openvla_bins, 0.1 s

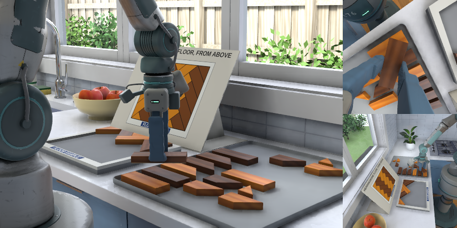R -24 85 1145, 2 98 19, 10 -19 98, 39. Base. Camera 379, -1 -98 -20

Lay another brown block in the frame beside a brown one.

117 124 146 127 100 123 97 128 128 128
